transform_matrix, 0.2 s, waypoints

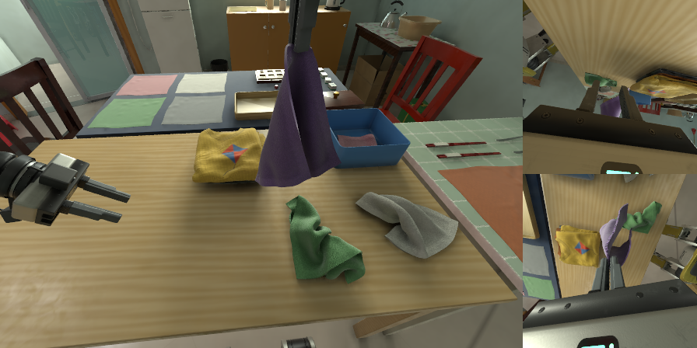R 449 -95 1156, 7 0 -100, -93 -35 -6, 5. L 383 243 901, -1 -76 -65, 100 -2 0, 36. Base. Head -6 46. Camera 120 -8 1233, 69 -7 -72, -10 -99 0
right matrix: 0.351 -0.934 0.069 0.449 -0.936 -0.352 0.000 -0.095 0.024 -0.064 -0.998 1.156; gripper: 0.005
left matrix: 0.012 1.000 -0.013 0.383 0.651 -0.018 -0.759 0.243 -0.759 0.000 -0.651 0.901; gripper: 0.036
base: 0.000 0.000 0.000
head: -0.101 0.798

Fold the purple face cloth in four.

right matrix: 0.297 -0.953 0.063 0.440 -0.955 -0.298 -0.003 -0.077 0.022 -0.060 -0.998 1.153; gripper: 0.000
left matrix: 0.008 1.000 -0.017 0.381 0.576 -0.018 -0.817 0.230 -0.818 -0.003 -0.576 0.903
